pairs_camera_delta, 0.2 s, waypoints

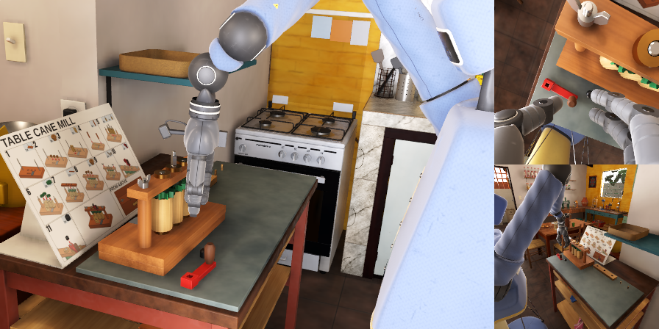R -107 73 1047, -12 94 31, -2 -31 95, 40, tips 0 -32 177, 15 30 178, -15 31 178. Base. Camera 573, 6 -95 -32

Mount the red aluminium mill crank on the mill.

position x=+2 y=+25 z=-14 rotation rx=+1.9 ry=-14.0 rz=-5.1 grip=+2 thumb thumb_x=+0 thumb_y=-1 thumb_z=+0 index index_x=+0 index_y=+1 index_z=+0 middle middle_x=+0 middle_y=+1 middle_z=+0 | base forward=+0 left=+0 turn_left=+0.0
